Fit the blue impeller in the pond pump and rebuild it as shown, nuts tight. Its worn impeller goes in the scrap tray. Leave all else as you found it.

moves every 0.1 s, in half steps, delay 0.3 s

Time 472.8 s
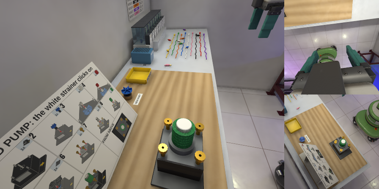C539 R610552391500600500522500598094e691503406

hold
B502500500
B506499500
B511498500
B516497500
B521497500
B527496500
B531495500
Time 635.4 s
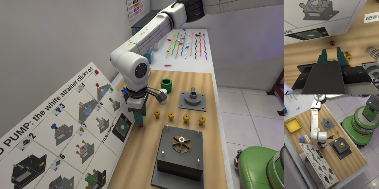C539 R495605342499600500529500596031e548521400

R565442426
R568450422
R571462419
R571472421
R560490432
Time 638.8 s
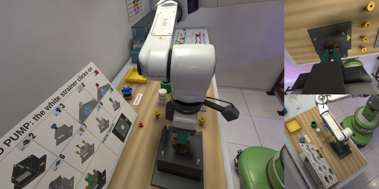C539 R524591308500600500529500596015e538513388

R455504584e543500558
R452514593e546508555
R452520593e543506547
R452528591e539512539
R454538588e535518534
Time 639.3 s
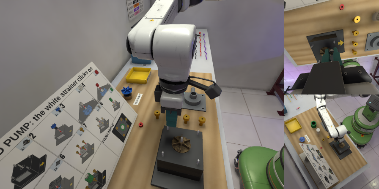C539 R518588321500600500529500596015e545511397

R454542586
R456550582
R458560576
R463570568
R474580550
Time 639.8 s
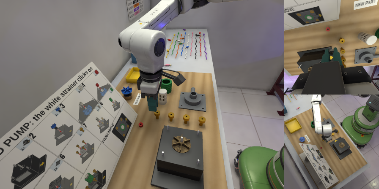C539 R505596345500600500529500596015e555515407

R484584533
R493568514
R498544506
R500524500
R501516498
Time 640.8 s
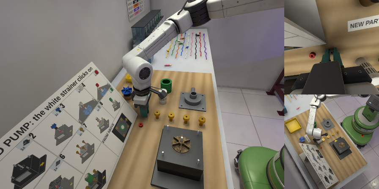C539 R497622361500600500529500596015e557530406

hold
hold
hold
hold
hold
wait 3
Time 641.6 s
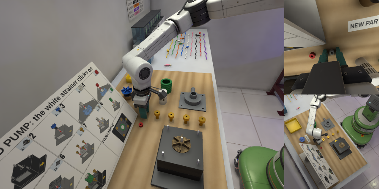C539 R497623361500600500529500596031e557530406

hold
R500488500
R500474500
R500456500
R501442498500500500540
R506424489500500500540
R512412479500500500540
R523412459500500500540e498454506
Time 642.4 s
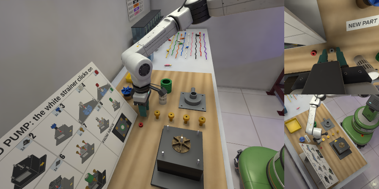C539 R497616361500600500529500596031e557525408

R531420443500500500540e491460497
R538432429501500498540e484468490
R544444420501500498535e478472484
R546454414e472472477
R547462411e468478471
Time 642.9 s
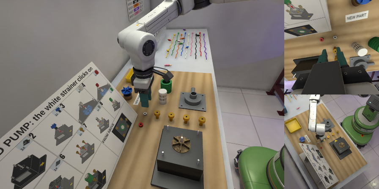C539 R501596353499600500529500596037e557515409

R549470409
R550476407
R551486406
R549494409
R542508424498500499500
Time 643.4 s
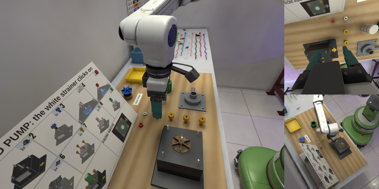C539 R513585331500600501529499596072e549508402

R531518443
R517522470
R506518489
R500510500
R500504500
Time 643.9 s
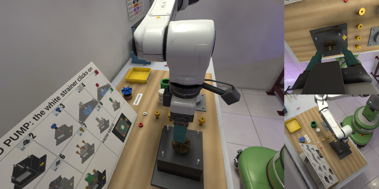C539 R524585310500600500529500596072e539510389

hold
hold
hold
R500512500
R500526500
R500540500
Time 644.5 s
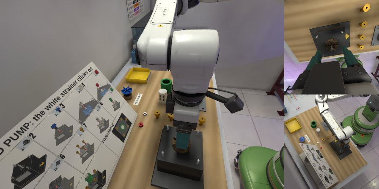C539 R525588308500600500529500596072e538511388

R500548500
R500548500
R500540500
R500522500
hold
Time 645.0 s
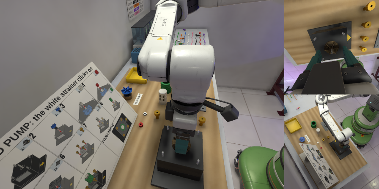C539 R525597308500600500529500596072e538517387

hold
R502500501500500500476
hold
hold
R500498500
hold
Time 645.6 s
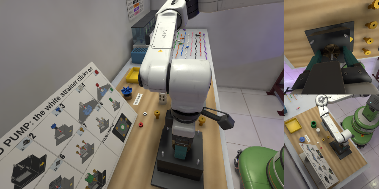C539 R524601308500600500529500596072e538519386

hold
hold
R500498500500500500492
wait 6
R500484500
R500468500
R500452500
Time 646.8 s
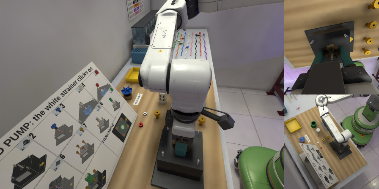C539 R524601308500600500529500596055e538519386

R500442500
R500438500
R500438500e502470507
R500438500
R501440504
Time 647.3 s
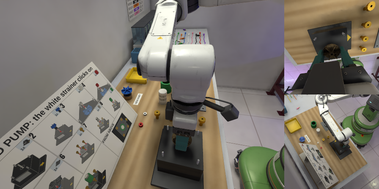C539 R524590308500600500529500596055e538511388

R494450523502504501500
R487460548502508501500
R482470574500512500500
R475478593500514500500
R474488603500514500500
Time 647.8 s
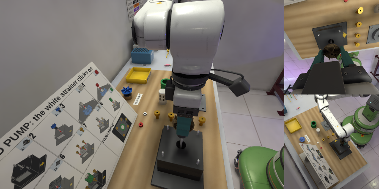C539 R523576312500600501530499595055e541503392

R473492605500514500500
R473494605500514500500
R471496604500514500500
R473500605500514500500
R473502605500514500500
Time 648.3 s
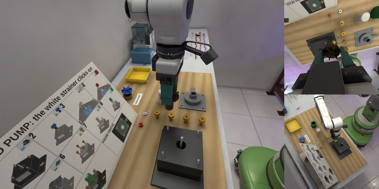C539 R517572337500600500542500591055e558501410

R473502605502516501500
R473504605502516501500
R473506605502514501500e541512523
R473508605500514500500
R471510604500514500500
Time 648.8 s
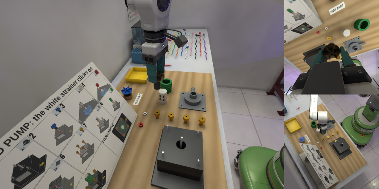C539 R510572364500600500554500584055e572501419

R471510604502514501500
R474514603502514501500
R474516603500514500500
R474520603499514502500
R472524601501514503500
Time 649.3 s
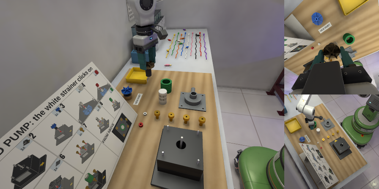C539 R503575389501600500563500578055e578504423

R473528599502514501500
R473532599502514501500
R475542595502514501500
R477552587502514501500
R481562565500514500500
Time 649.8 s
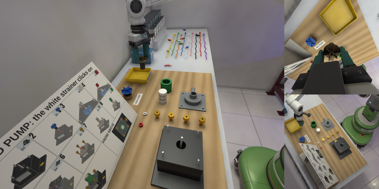C539 R496581419500600500573500568055e577510422

R486564544502512501500
R493548521502506501500
R496526505
R499508497
hold
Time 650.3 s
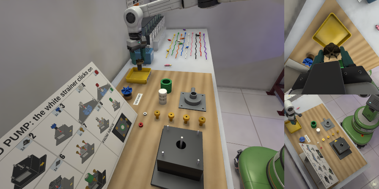C539 R492595436501600500580500559055e570519418

hold
hold
R501514503
R502530505
R504544508
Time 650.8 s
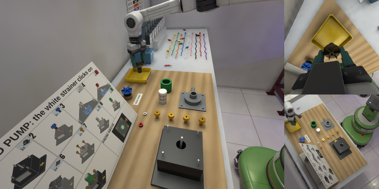C539 R491598437500600500581500559055e569521417

R505544510
R504538506
R499524502
R499512497
hold
